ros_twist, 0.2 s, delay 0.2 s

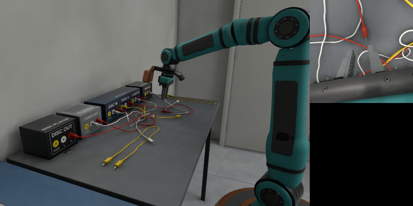R 588 -331 887, 14 -3 -99, 12 99 -1, 28. Camera 360 769 1198, 24 -93 -29, -97 -25 1

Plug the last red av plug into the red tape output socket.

twist: {linear: {x: -0.001, y: 0.002, z: -0.022}, angular: {x: 0.01, y: 0.01, z: 0.00}}
gripper: {position: 0.028}
